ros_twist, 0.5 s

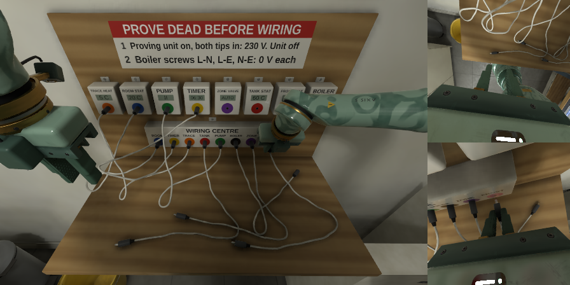R 586 -179 214, 44 0 -90, 0 -100 0, 12. L 345 214 367, 13 -3 -99, -9 -100 2, 30. Base. Head 0 39. Camera 149 0 593, 78 0 -63, 0 -100 0

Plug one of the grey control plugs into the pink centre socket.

right_twist: {linear: {x: 0.050, y: -0.001, z: 0.000}, angular: {x: 0.00, y: -0.01, z: 0.01}}
right_gripper: {position: 0.000}
left_twist: {linear: {x: -0.001, y: 0.000, z: 0.000}, angular: {x: 0.00, y: 0.00, z: 0.00}}
left_gripper: {position: 0.030}
cmd_vel: {linear: {x: 0.000, y: 0.000}, angular: {z: 0.000}}
head: {pan: 0.00, tilt: 0.00}
